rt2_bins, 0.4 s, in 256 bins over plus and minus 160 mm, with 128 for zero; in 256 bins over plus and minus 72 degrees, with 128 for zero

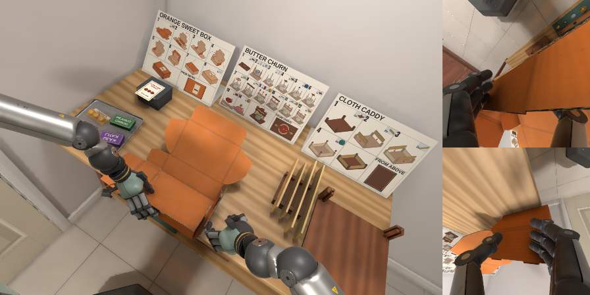R 484 -106 122, 36 46 -81, -90 39 -18, 47, tips 0 -33 145, 23 32 147, 0 32 147, -23 30 146. L 447 144 34, 12 -54 -83, 76 59 -27, 81, tips 0 50 144, 23 -49 147, 0 -49 147, -23 -55 146. Base. Camera 210 -106 828, 59 17 -79, 50 -85 19

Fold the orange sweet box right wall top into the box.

0 132 153 125 137 167 101 160 128 128 128 128 128 128 128 128 128 128 129 129 128 128 128 128 128 128 88 128 128 128 128 128 128 128 128 128 128 128 128 128 128 128
